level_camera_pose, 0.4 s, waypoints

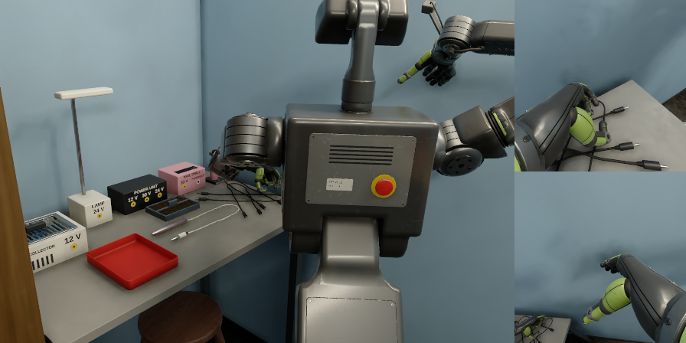R 424 128 1146, -42 67 62, 79 -7 61, 96, tips 15 -12 123, 21 106 124, 4 106 125, -13 107 122, -28 104 102. L 66 585 1435, 29 89 -35, -77 -1 -64, 20, tips 17 -23 106, 17 -71 108, 6 -44 74, -10 -40 66, -21 -39 60. Base. Camera 624, 1 33 94, 100 -2 0
R606532536458567562579493561096t500500500i500500500m500500500r500500500l500500500 L516646609529589465423499436020t500500500i500500500m500500500r500500500l500500500 B500500500

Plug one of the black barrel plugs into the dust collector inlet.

L525653602528589464422500438020
